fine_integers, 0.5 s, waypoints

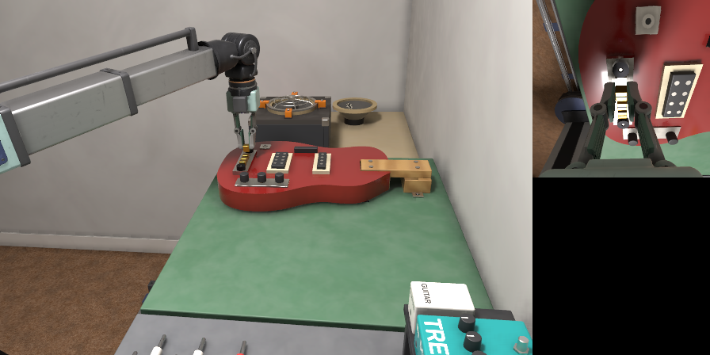R 746 -468 96, 0 0 -100, 0 -100 0, 14. Base. Camera -322 -708 526, 88 16 -44, 16 -99 -5
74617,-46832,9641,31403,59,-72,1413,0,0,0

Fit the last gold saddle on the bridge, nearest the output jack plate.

74763,-46867,8721,31401,66,-71,27,-30,2,-1
